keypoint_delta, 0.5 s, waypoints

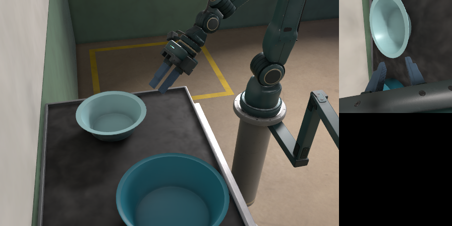R -27 585 834, -61 68 -41, 48 72 50, 40. Camera 1679, 0 63 77, 100 0 0

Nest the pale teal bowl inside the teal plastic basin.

R481537514483510539504507515
